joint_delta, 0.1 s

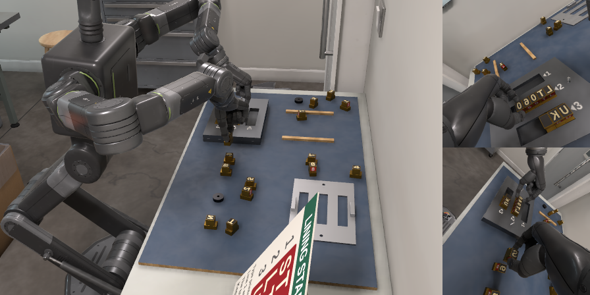R joints 117 47 -105 114 110 -53 -19, 422 -98 964, 5 -10 -99, 17 98 -9, 8, tips 15 29 124, 16 60 125, 7 45 63, -10 43 56, -22 42 51. L joints 111 51 -104 136 56 -71 95, 416 121 933, 2 -16 -99, -100 2 -3, 11, tips 15 -29 125, 15 -64 126, 6 -45 62, -10 -43 56, -22 -42 51. Torso joints 233. Base. Camera 639 -1217 1670, -18 82 -55, 98 18 -5

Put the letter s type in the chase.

R561417440526343547850492t501510497i502491497m500500500r500500500l500500500 L526506516495543498472506t500505500i500496500m500501503r500501503l500501502 B500500500
